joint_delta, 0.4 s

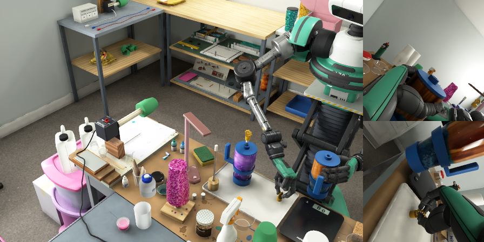R joints 66 33 -94 85 61 -19 -32, 535 4 40, 48 5 -87, 8 99 11, 9, tips 16 38 122, 23 62 124, 6 62 124, -10 40 65, -21 39 59. L joints 41 62 -90 115 99 53 31, 445 102 184, 50 -86 -5, -85 -48 -23, 69, tips 36 -6 123, 20 -93 124, 2 -88 125, -15 -86 122, -30 -85 110. Torso joints 285. Base. Camera 1502 287 1051, -63 -51 -58, -63 78 0

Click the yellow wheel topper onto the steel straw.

R499500499499500502499514t499491502i501504501m500502502r500500501l500500501 L500501500502501500498485t492440481i501541495m502520497r502509500l500500500
